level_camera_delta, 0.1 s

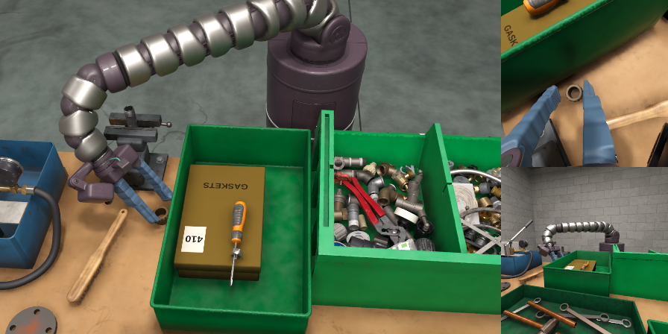R -254 1080 762, 53 80 -27, -45 0 -89, 57. Camera 1127, -1 76 65, 100 1 0

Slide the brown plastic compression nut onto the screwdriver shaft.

R500504500500500500500
